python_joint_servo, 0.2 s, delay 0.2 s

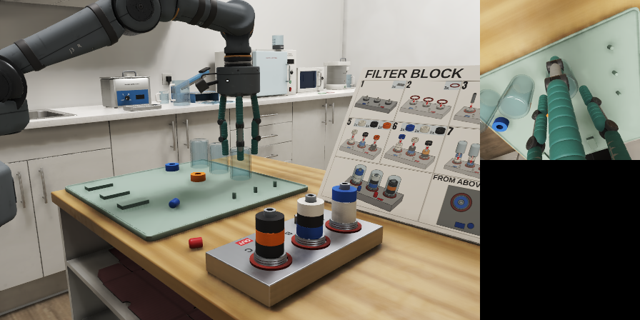R joints -44 53 55 46 -28 94 -57, 660 27 75, 0 0 -100, 34 -94 0, 66. Torso joints 721. Base. Camera 40 -687 267, 64 74 -22, 75 -66 -2
arm.servo_j([-0.760, 0.924, 0.965, 0.808, -0.490, 1.633, -1.003])
arm.gripper.move(0.066)
torso.move(0.721)
base.move(0.000, 0.000, 0.000)

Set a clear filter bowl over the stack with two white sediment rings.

arm.servo_j([-0.767, 0.933, 0.970, 0.811, -0.485, 1.620, -0.999])
arm.gripper.move(0.044)
